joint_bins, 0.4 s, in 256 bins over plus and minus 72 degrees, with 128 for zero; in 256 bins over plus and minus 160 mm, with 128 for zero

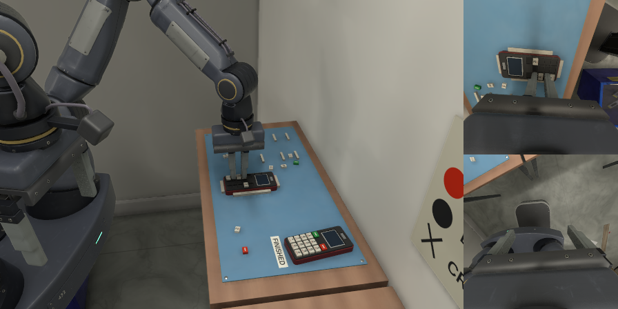R joints -15 -2 21 114 -16 80 41, 285 -120 218, 0 0 -100, 0 -100 0, 110. L joints 14 29 14 104 -34 53 -52, 450 249 30, 0 0 -100, -96 -29 0, 14. Torso joints 523. Base. Camera 559 -406 533, -15 81 -56, 99 17 -3

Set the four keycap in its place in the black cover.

128 128 128 128 128 128 128 255 128 127 128 127 129 129 127 33 128 128 128 128
